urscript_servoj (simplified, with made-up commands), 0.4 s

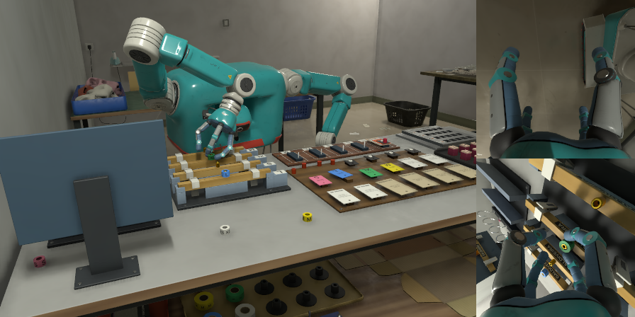R joints 129 51 -109 123 101 -96 26, 396 -250 902, 16 -61 -77, 54 71 -45, 40, tips 0 -28 123, 26 0 123, 0 26 123, -27 0 123. L joints -6 84 -51 134 -147 55 8, 147 399 545, 0 0 -100, 55 -83 0, 126, tips 0 73 123, 73 0 123, 0 -73 123, -73 0 123. Torso joints 285. Base. Camera 1358 -677 1241, -83 45 -33, 49 87 -4
right: servoj([2.2435, 0.8866, -1.9041, 2.1471, 1.7662, -1.6811, 0.4535])
right: rq_move(173)
right: set_thumb([0.000, -0.028, 0.123])
right: set_index([0.026, 0.000, 0.123])
right: set_middle([0.000, 0.026, 0.123])
right: set_ring([-0.027, 0.000, 0.123])
left: servoj([-0.1129, 1.4647, -0.8956, 2.3388, -2.5738, 0.9603, 0.1321])
left: rq_move(0)
left: set_thumb([0.000, 0.073, 0.123])
left: set_index([0.073, 0.000, 0.123])
left: set_middle([0.000, -0.073, 0.123])
left: set_ring([-0.073, 0.000, 0.123])
set_torso([0.285])
set_base([0.000, 0.000, 0.0000])

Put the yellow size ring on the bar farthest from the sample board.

right: servoj([2.2510, 0.8847, -1.8973, 2.1443, 1.7773, -1.6871, 0.4520])
right: rq_move(163)
right: set_thumb([0.000, -0.029, 0.123])
right: set_index([0.030, 0.000, 0.123])
right: set_middle([0.000, 0.030, 0.123])
right: set_ring([-0.029, 0.000, 0.123])
